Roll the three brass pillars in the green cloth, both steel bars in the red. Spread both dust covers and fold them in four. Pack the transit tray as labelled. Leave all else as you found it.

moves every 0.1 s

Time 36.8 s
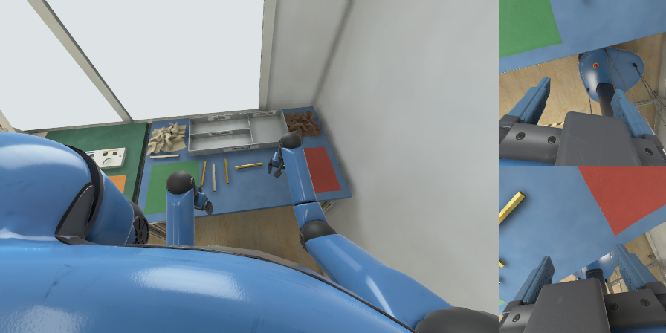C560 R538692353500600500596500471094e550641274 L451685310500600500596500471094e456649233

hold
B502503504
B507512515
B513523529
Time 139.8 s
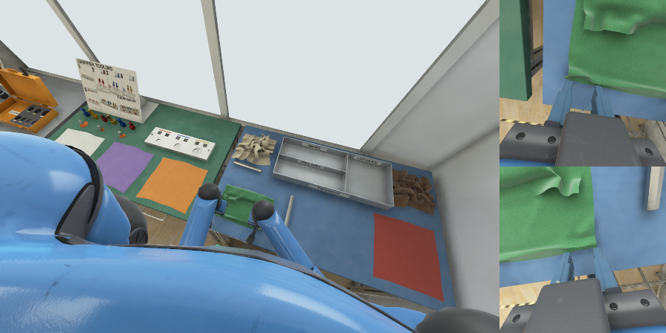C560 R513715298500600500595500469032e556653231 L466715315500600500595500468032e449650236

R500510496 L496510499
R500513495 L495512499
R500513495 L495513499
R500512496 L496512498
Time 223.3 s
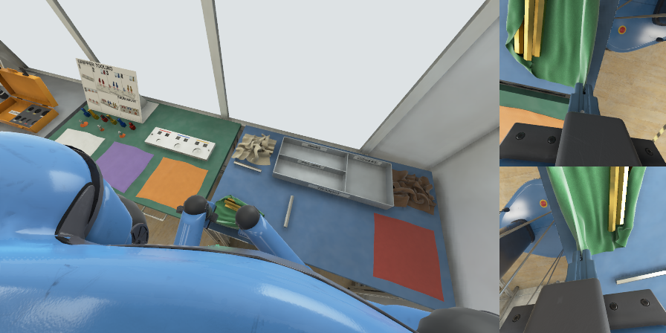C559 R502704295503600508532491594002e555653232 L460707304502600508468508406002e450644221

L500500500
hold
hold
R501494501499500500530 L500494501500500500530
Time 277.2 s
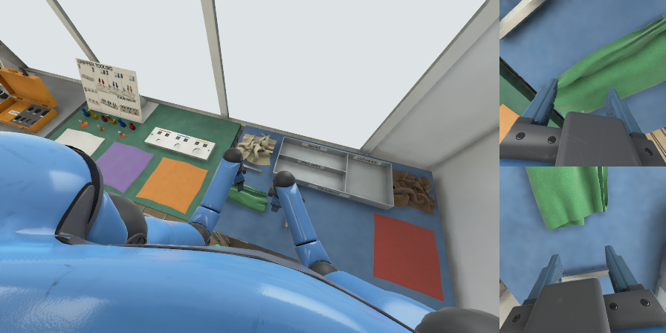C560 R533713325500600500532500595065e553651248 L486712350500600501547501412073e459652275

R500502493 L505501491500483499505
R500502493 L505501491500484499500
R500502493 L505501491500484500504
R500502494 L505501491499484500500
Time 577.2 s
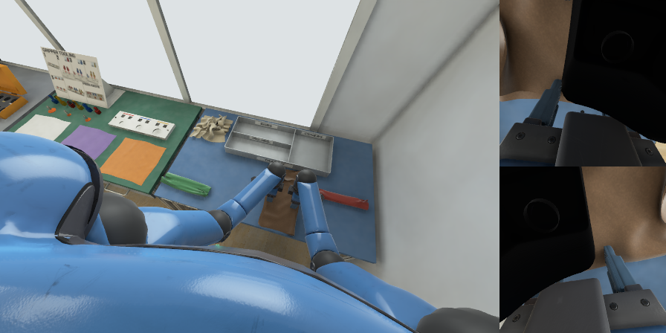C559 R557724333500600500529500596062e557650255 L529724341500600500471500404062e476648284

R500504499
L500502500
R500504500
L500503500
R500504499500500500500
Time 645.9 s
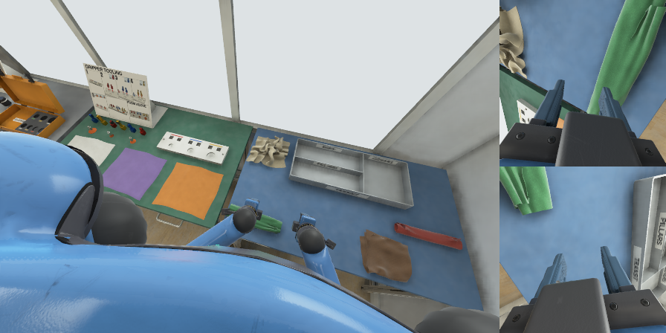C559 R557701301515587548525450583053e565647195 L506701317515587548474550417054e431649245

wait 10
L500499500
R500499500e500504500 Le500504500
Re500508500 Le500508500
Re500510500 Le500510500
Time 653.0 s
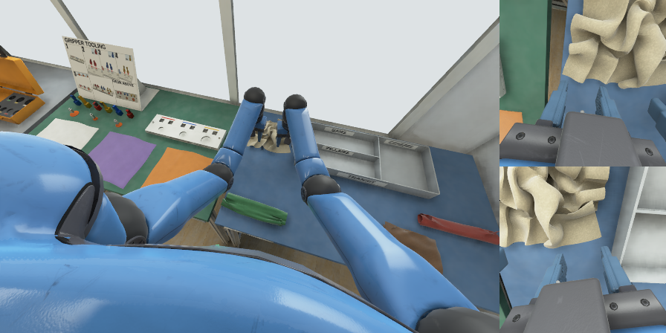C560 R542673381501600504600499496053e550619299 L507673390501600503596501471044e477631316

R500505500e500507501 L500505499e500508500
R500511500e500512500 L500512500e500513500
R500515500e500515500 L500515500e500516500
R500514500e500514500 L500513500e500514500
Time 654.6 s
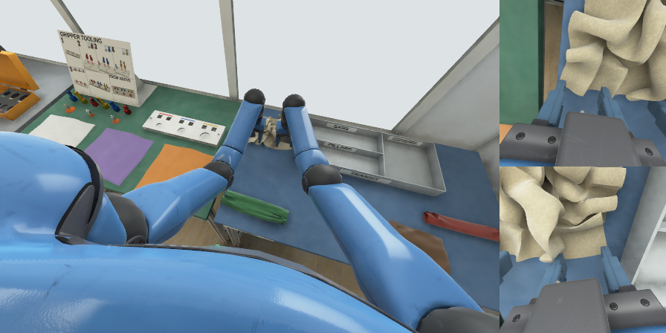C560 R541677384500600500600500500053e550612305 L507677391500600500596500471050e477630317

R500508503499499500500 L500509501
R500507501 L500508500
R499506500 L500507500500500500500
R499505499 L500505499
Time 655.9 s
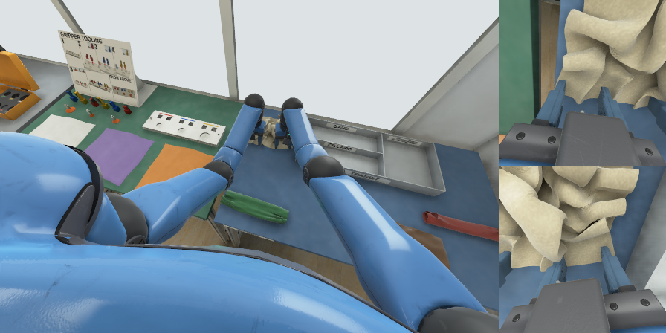C559 R541682385500600500600500501053e549608308 L507682392500600501596500471050e477630318

R500504500
L500504500
L500505500
hold
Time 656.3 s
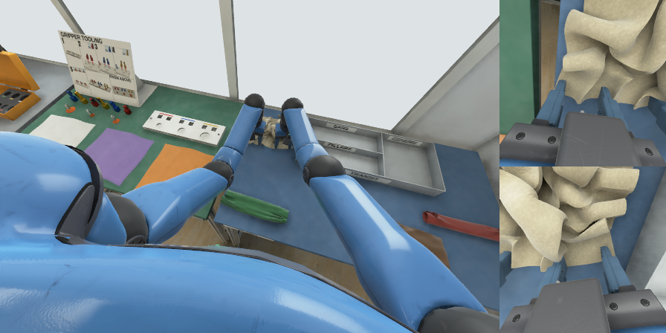C559 R541682386499600500600501501053e549608308 L507682392500600501596500471050e477630318

R500505500500500499494 L500505500499500500497
hold
L500504500
hold
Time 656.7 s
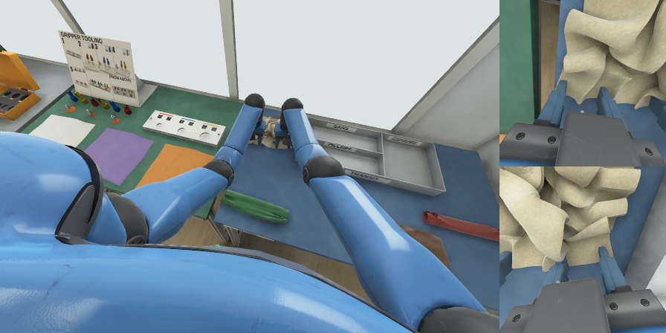C559 R541682386499600500600501501047e549608308 L507682392500600500596500471047e477629318

hold
L500505500
hold
hold
L500504500
hold
hold
hold
L500505500
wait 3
R501506499 L500504500
hold
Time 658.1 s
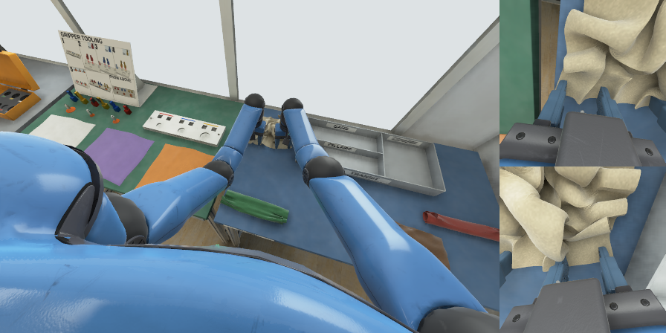C559 R541682386499600501600501501047e549608308 L507682392500600500596500471047e477629318

R502505499
L500505500
R501506499499501499497
R501506499499501499509
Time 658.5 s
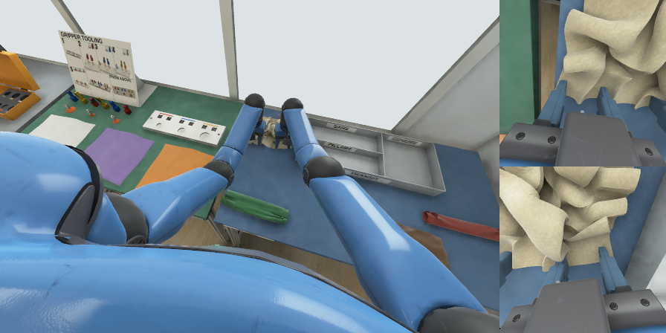C559 R541682386499600500600501500047e550608308 L507682392500600500596500471047e477630318

R502505499499500499490
L500504500
R501506500499500499504
L500505500
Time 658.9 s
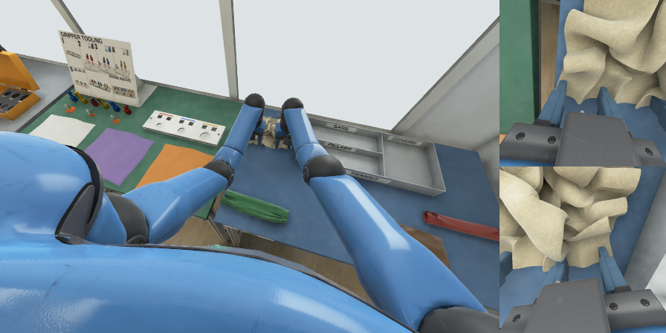C559 R541682386499600500600501501045e550607308 L507682392500600500596500471047e477630318

R501506499500500499496 L500505500499500500495
hold
hold
hold
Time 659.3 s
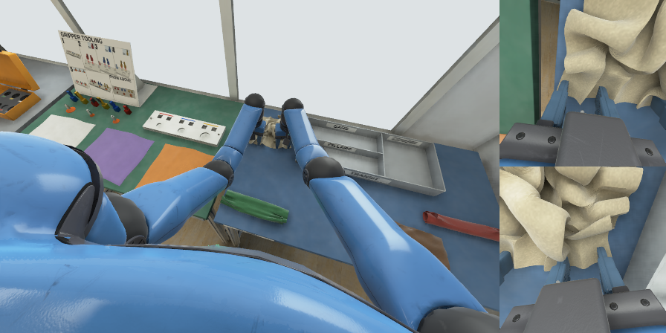C559 R541682386499600501600501501043e550608308 L507682392500600500596500471043e477629318

R501506499499500499497 L500504500500500499497
hold
R502506499499500499497 L500505500499500500497
hold
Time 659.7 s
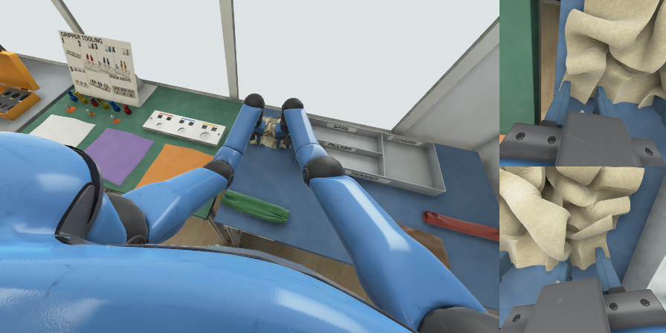C559 R541682386499600501600501501037e550608308 L507682392500600500596500471037e477630318

hold
hold
R502505499499500499494 L500504500500500500495
hold
R502506499
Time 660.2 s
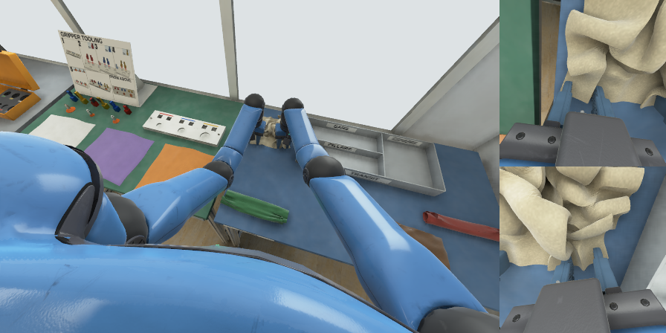C559 R541682386499600500600501501032e550608308 L507682392500600501596500471032e477630318

hold
R502505499499501498495 L500505500499500500495
hold
R501506499499500499500 L500505500499500500497
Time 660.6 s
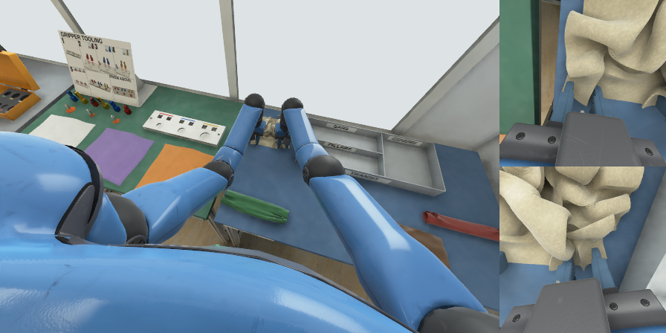C559 R541682386499600500600501500027e550607308 L507682392500600500596500471026e477630318

hold
R502506499499500499495 L500505500499500500496
R502505499
hold
hold
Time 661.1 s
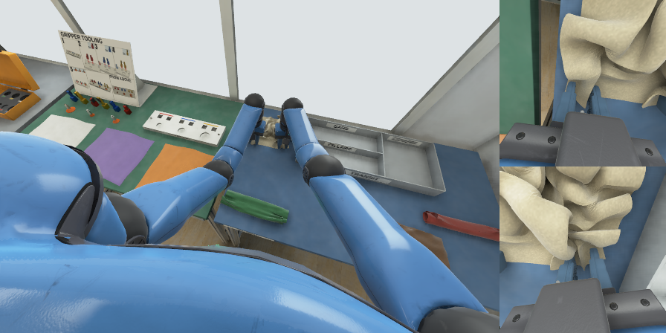C559 R541682386499600500600501501023e550607308 L507682392500600500596500471022e477629318

R502505499500500499495 L500504500500500500496
hold
R502505499499500499500 L500504500500500500497
L500505500
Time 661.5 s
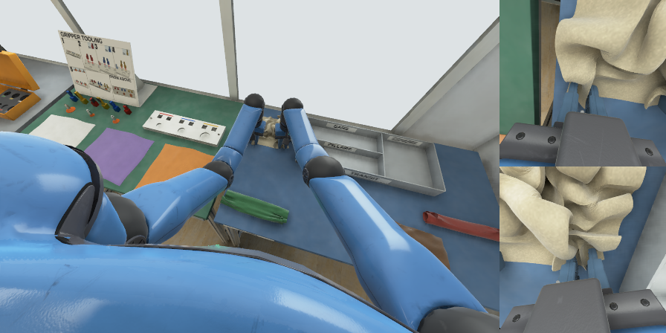C559 R541682386499600500600501501018e550608308 L507682392500600501596500471017e477630318

R502505499499500499496 L500505500499500500497
hold
R502506499499500499497
hold
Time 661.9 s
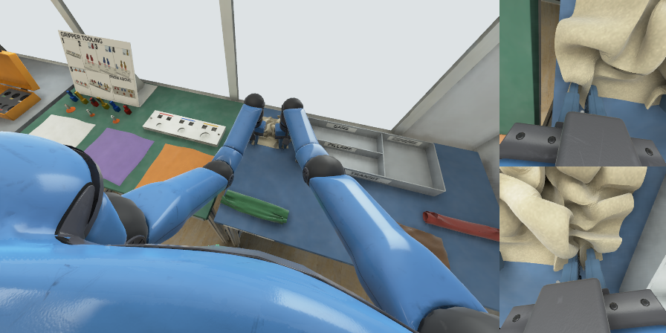C559 R541682386499600500600501501013e550607308 L507682392501600500596500471015e477630318

R502506499499500499494 L500504500500500500493
R502505499500500499494 L500504500500500500493
L500505500499500500495
hold
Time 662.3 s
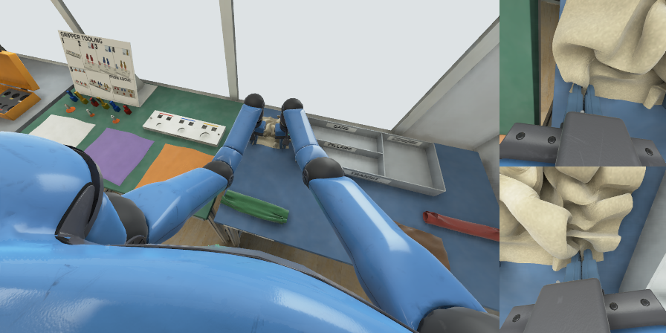C559 R541682386500600501600500501005e549609307 L507682392501600500596499471006e477630318

hold
L500504500
R501506500
L500505500
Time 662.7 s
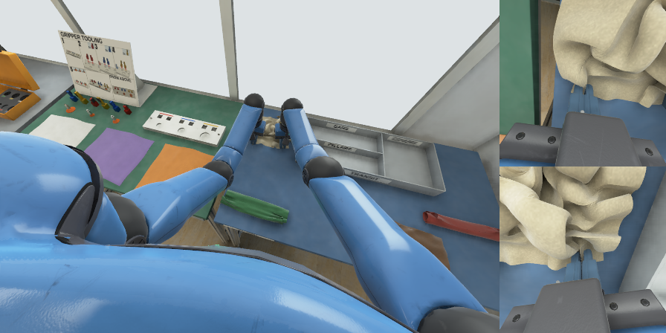C559 R541682386500600501600500501005e549608308 L507682392501600500596499471003e477630318

R501505499
hold
hold
hold
R501506499
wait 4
R501505499
hold
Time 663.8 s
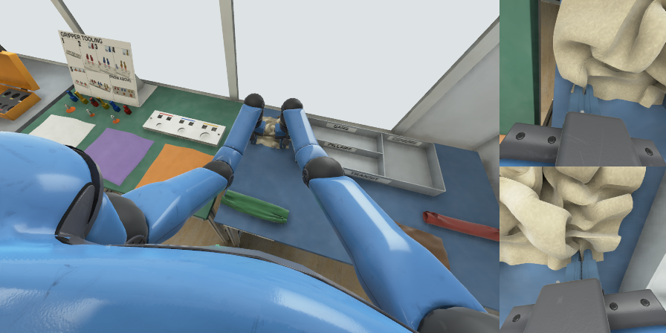C559 R541682386500600501600500501005e549608308 L507682392501600500596499471003e477630318

R501506499
hold
hold
hold
R501505499 L500506500
hold
R501506499 L500505500
hold
hold
hold
hold
hold
hold
R501505499
hold
R501506499
hold
hold
hold
hold
hold
R501505499
hold
R501506499
hold
hold
hold
hold
R501505499
hold
R501506499
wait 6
R501505499 L500504500
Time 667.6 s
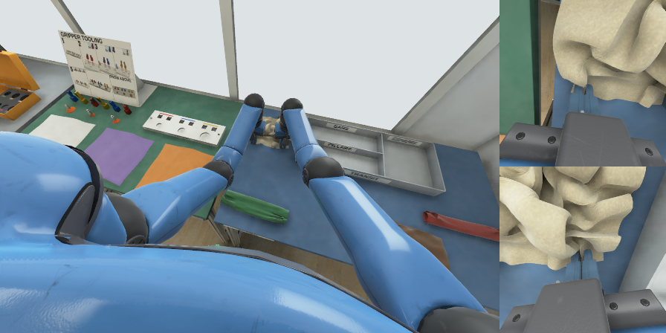C559 R541682386500600501600500501005e549608308 L507682392501600500596499471003e477630318

R501504499 L500503499
R501502498 L500501499
R501499498 L500499499
R501497498499501500500 L499496499
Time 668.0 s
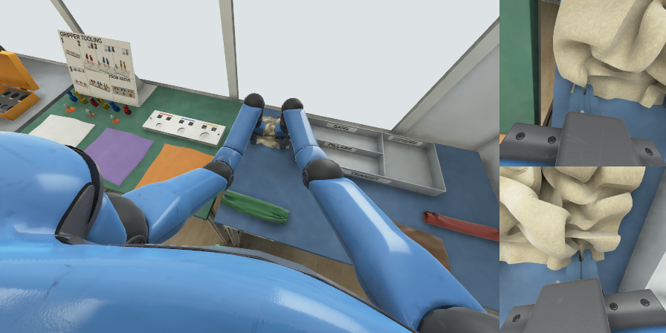C560 R541682385500600500600500501004e549610306 L507682391501600500596499471003e477630317

R501494497500501500495 L499493498
R501491496501502500500 L498491497501500500500
R502490494501504500500 L498490496502500500500
R503488492502505499500 L497489496502500499500
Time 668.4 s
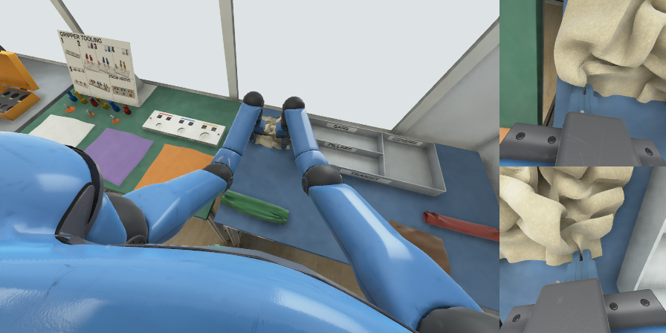C560 R542679383500600501600500497002e550614303 L506679390501600501596500471003e476631316

R503488491503506499500 L497488496503500499500
R503488490503506499500 L496488496503500499500
R503488490502506499500 L496488495502500500500
R503489491502506500500 L497488496502500500500
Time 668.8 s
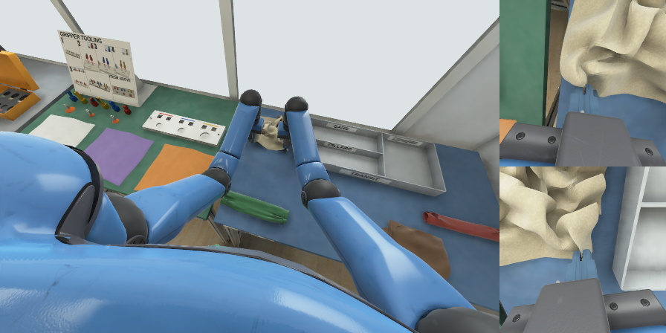C560 R543673379501600505599499488002e550623297 L504673388502600505596499471003e475634313

R503490493502506500500 L497490496502500499500
R502492494502504499500 L498492497502500499500
R501495496501502499500 L499495498
L499498499
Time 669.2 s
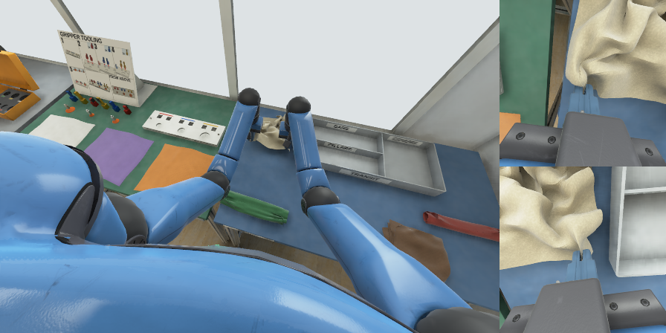C560 R544670377503600508598499482002e551626294 L504670387503600508596499471003e474635311

R500500500500501500500
hold
hold
hold
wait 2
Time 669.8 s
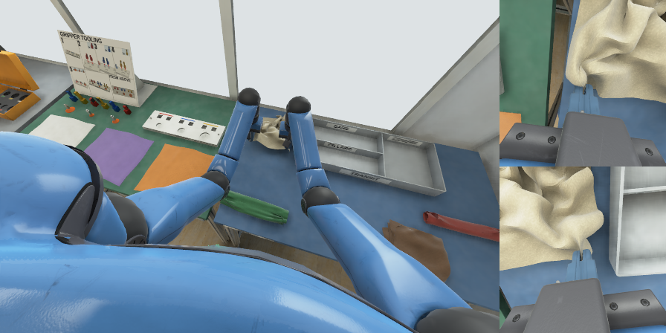C560 R544670377503600508598499481002e551626294 L503670387503600508596499471003e474635311

R501497499501500500500 L500497499502500500500
R502494498503501500500 L501494499504500499500
R504490496506503499500 L501490498506500498500
R505486495509503498500 L502485498508500498500
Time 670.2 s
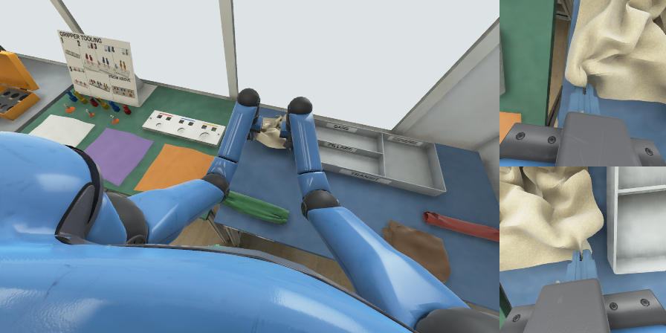C560 R545667376503599513598499479002e551629291 L504667386505599513596499471003e473637309

R506481494512504497500 L502481498511500497500
R508478493513505497500 L502479498513500496500
R508478493514504496500 L503478497514500496500
R508479493514503496500 L503478496515500496500
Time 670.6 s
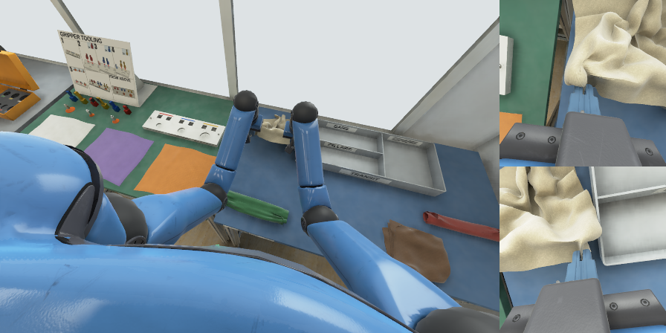C560 R548658373509594532596500474002e551636282 L505658386510594531596500471003e472641303

R508479492515502496500 L503479494515500495500
R508480491516502496500 L503480493515500495500
R508480490516501495500 L504480492515500496500
R507481490515500495500 L504480491515500496500
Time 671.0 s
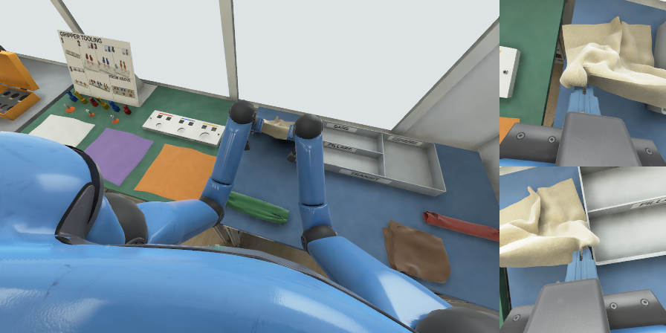C560 R552649369516584553596500471002e552643271 L506649383516584552596500471003e469646293

R506483491513500496500 L503482492514500496500
R505486493511500496500 L502486494512500496500
R504490496508500497500 L501490496508500497500
R503494498505500499500 L501494498505500498500
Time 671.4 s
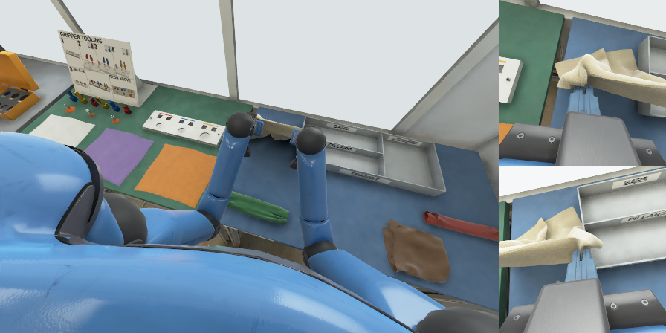C559 R554643366520573566596500472002e552647263 L507643380520572566596499471003e467649285

R502497499 L501497499
hold
R500500500500501499500
hold
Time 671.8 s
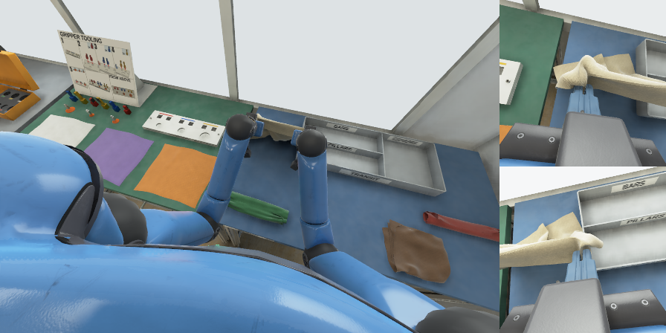C560 R554642366520571567596500471002e552647262 L508642380521571567596499471003e466649284

hold
hold
hold
R500497499 L500497500
R500492499e501493499 L500492500e500493500
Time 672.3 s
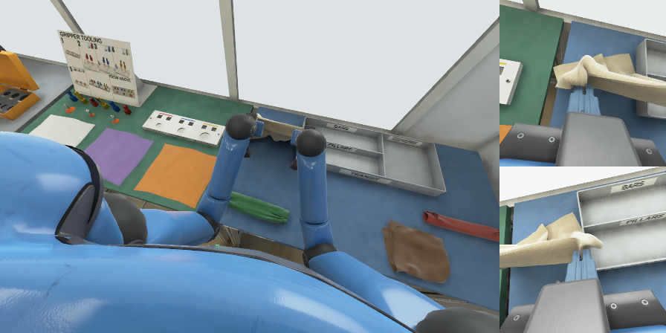C560 R554642366521571567596500471002e552647262 L508641380521571567596499471003e467649284

R500486500e501486499 L500487500e500486499
R500482500e501481499 L500482499e500481499
R500478499e500480500 L499478499e500480500
R500474499e500478502 L500473500e502478503
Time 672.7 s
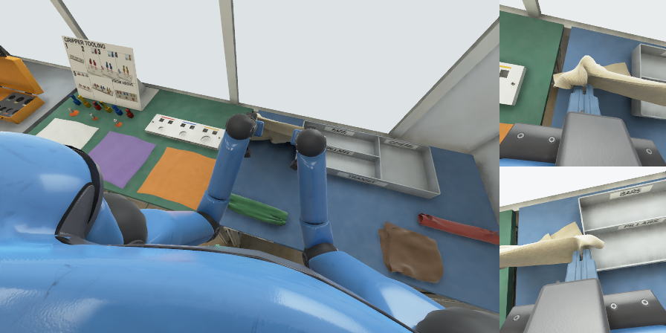C560 R554641366521571567596500471002e552647263 L508641380521571567596499471003e467649284

R500475500e500478502 L500475500e502478502
R500478500e500479500 L500478500e500479500
R501479500e501480499 L500480500e500480499
R500479500e501480500 L500479500e500480500
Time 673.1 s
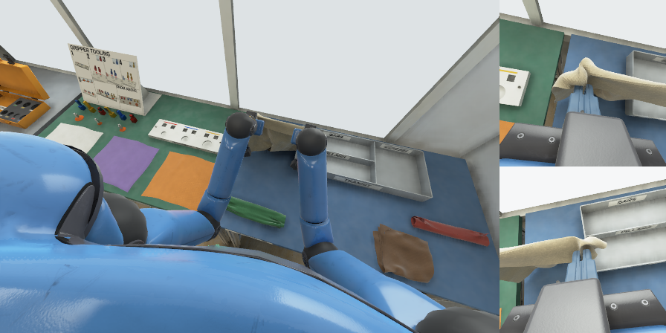C560 R554640366521571567596500471002e552647263 L508640380521571567596499471003e467649285

R500479500e500480500 L500479500e500480500
R500480500e500480499 L500480500e500480499
R500480500e501480499 L499480500e500480499
R500479500e500480500 L499479499e500480499
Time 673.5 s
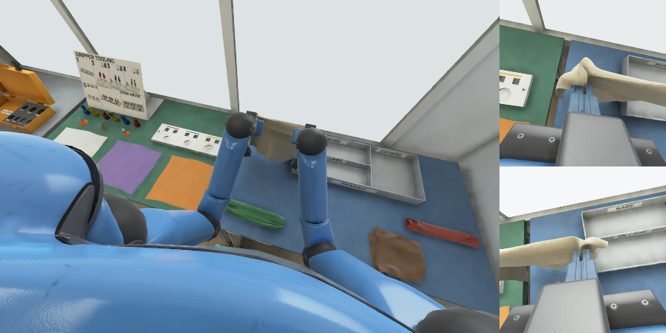C560 R554640366521571567596500471002e552647263 L508640380521571567596499471003e467649285

R500480499e501480499 L500480499e500480499
R500480499e501480499 L500480500e500480499
R500479500e500480500 L500479500e500480500
R500479500e500480500 L500479500e500480500
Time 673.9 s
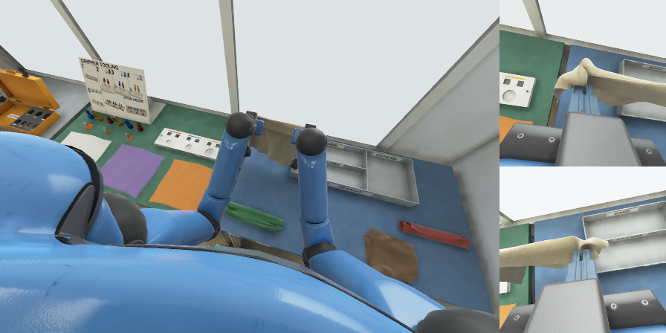C560 R554640366521571567596500471002e552647263 L508640380521571567596499471003e467649285

R500480500e501480500 L500480500e500480500
R500480500e501480499 L500480500e500480499
R500480500e501480499 L500479500e500480499
R501480499e501480499 L500480499e500480499
